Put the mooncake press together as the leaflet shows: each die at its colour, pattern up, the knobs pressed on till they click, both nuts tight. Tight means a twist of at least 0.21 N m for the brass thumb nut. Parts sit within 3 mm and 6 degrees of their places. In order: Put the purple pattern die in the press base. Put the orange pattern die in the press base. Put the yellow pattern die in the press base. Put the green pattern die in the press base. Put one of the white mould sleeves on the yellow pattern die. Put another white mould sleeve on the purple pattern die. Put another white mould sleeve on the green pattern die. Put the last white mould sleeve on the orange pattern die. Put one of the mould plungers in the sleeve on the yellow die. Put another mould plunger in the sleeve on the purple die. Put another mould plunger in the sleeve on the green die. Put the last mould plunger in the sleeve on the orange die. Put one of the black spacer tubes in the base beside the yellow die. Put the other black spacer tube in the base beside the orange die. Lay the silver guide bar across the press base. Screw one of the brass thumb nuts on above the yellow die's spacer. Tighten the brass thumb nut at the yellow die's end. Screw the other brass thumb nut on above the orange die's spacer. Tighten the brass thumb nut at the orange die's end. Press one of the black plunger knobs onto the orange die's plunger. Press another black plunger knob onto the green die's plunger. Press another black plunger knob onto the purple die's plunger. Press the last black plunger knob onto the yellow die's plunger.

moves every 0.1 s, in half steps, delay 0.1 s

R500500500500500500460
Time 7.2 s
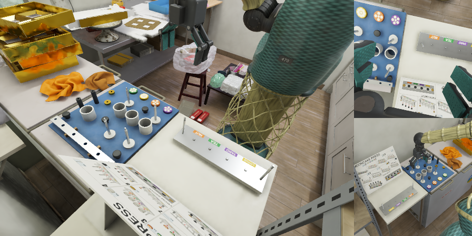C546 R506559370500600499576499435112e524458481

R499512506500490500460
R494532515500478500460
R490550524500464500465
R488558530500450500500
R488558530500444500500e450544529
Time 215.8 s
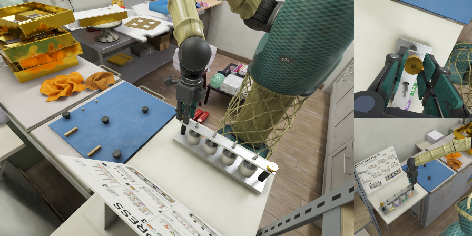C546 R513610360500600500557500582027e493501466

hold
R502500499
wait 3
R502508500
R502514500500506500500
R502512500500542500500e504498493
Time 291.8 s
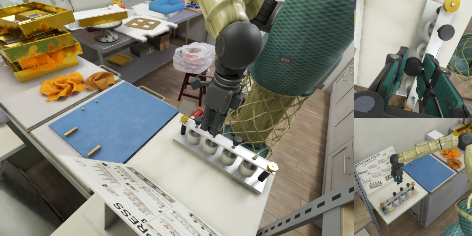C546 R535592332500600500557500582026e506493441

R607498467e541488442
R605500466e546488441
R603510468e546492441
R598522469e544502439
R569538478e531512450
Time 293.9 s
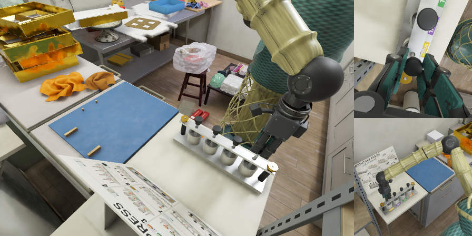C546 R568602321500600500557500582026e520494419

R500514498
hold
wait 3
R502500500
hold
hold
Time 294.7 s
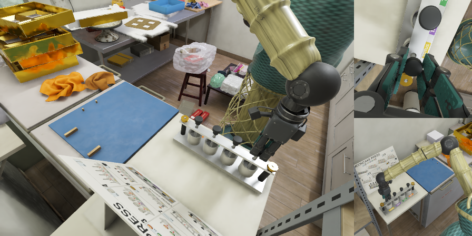C546 R568604321500600500557500582026e521495419

hold
R502508500
R502516500
hold
R500504500
hold
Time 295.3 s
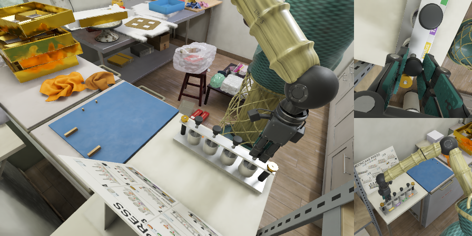C546 R568606321500600500557500582026e521495418

hold
R500508498
R500512500
R500518500
R500522500
hold
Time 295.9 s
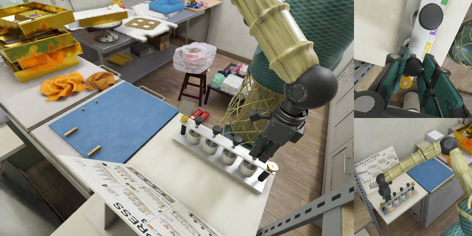C546 R568606321500600500557500582026e521496418

hold
R500512500
R500502500e496504501
R500496498e498502501
R500492498e500498502
R500496500e500500500
R500504500
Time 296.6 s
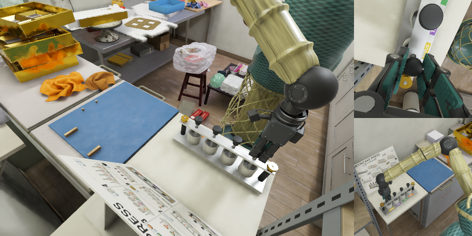C546 R568605321500600500557500582026e521496418

hold
hold
R502502500500500500540
R502502499500500502540
R500502498500500502540
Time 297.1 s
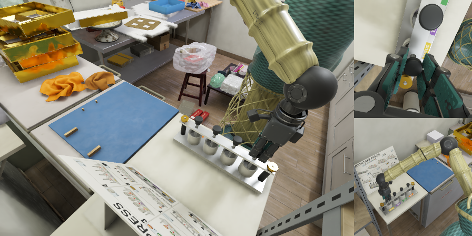C546 R568606321500600500557500582033e521496418

R500500500500500500528
hold
hold
R500496500
R502482500
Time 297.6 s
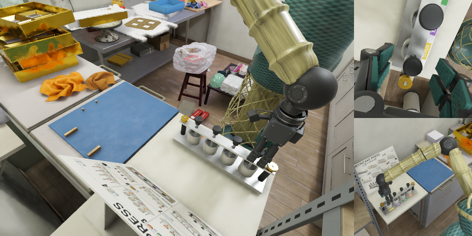C546 R568606321500600500557500582071e521496418

R502464500
R503440503e503474519
R508424510e501468527
R519426532e501460537
R532436553e503454546
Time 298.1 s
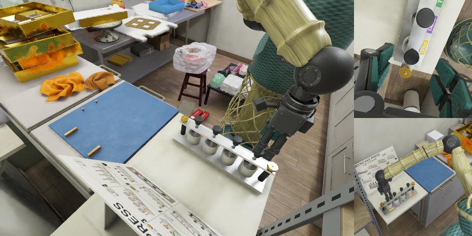C546 R569592323500600500557500582071e521488424

R541446566e502454548
R541452566e503458544
R534464556e503466538
R525474539e503478528
R514486520e501490513
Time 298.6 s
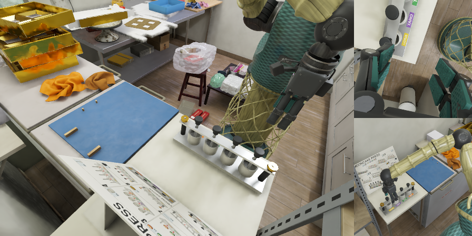C546 R579580338500600499557501582071e522478435

R504496507
hold
hold
hold
hold
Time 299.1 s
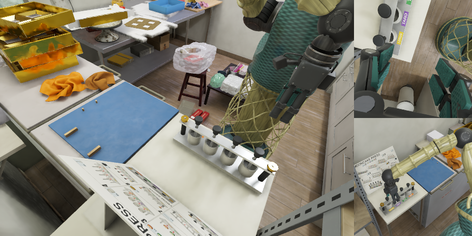C546 R580579340500600500557500582071e522477436

hold
hold
hold
hold
hold
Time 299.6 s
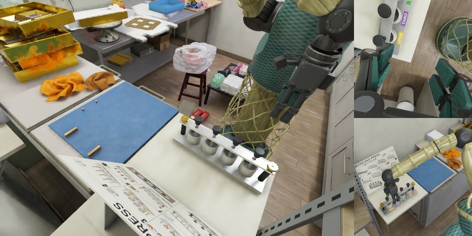C546 R580579340500600500557500582071e522478436

hold
hold
hold
hold
hold
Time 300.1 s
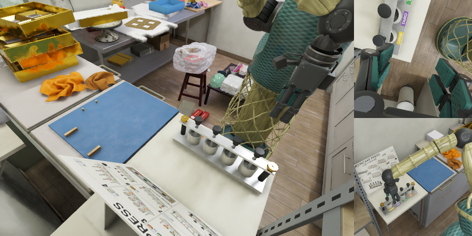C546 R580579340500600500557500582071e522478436

done
